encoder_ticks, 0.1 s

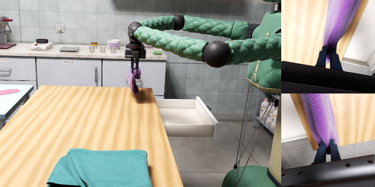R joints 96 28 -96 84 95 -87 -34, 891 -68 983, 0 0 -100, 100 0 0, 12. L joints 88 32 -83 84 87 -95 -37, 898 126 983, 0 0 -100, -100 -1 0, 11. Torso joints 620. Base. Camera 995 1898 1375, -7 -96 -28, -100 6 4
3142,2361,956,3000,3128,1057,1656,12,3046,2409,1104,3006,3036,968,1623,11,620,0,0,2048

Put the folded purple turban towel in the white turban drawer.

3150,2370,954,3056,3135,1058,1702,7,3044,2449,1108,3074,3046,960,1652,6,618,0,0,2048
